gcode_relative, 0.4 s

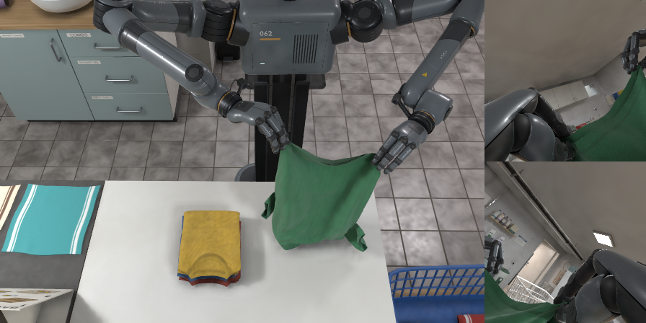R 532 -39 450, 48 59 -65, 43 49 76, 0, tips 15 37 124, 24 50 125, 6 50 126, -13 48 121. L 539 197 376, 49 -62 -61, -60 27 -75, 0, tips 15 -38 124, 24 -49 124, 6 -49 125, -13 -48 121. Base. Camera 1223 -101 1284, -60 -3 -80, -1 100 -3

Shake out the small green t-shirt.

T1 G91 G1 X7.7 Y-9.8 Z1.7 A2.6 B-3.5 C-6.3 S0.1
T2 G91 G1 X8.3 Y0.5 Z26.8 A0.6 B-6.1 C4.0 S0.0
